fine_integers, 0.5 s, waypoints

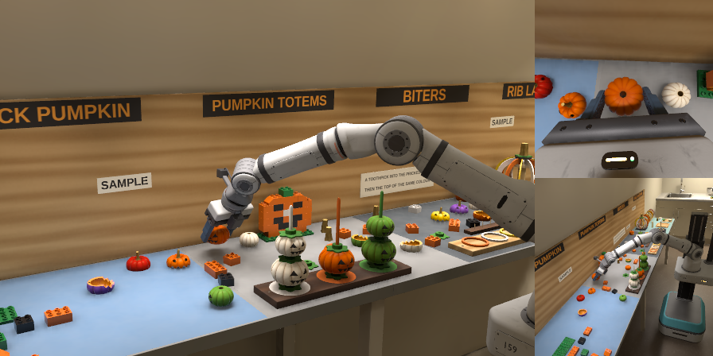R 491 -705 857, 7 -59 -80, -99 -12 0, 66. Base. Camera 1152 578 1334, -52 -82 -22, -84 54 1
49120,-70548,85709,19791,-17547,6544,6608,0,0,0

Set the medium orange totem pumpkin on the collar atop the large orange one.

42843,-56904,100048,24205,-12816,7993,6124,-1,0,0
